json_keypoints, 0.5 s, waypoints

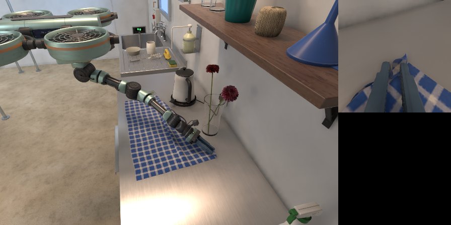R 664 -506 18, 67 -60 -44, -67 -74 0, 16. Camera 310 -1120 784, 17 77 -61, 98 -22 -1
{"arm": {"points": [584.4, -433.8, 70.2, 676.4, -492.9, 17.9, 652.4, -519.4, 17.8]}}

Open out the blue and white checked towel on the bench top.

{"arm": {"points": [580.8, -413.6, 106.8, 677.4, -464.6, 49.9, 639.5, -505.6, 49.6]}}
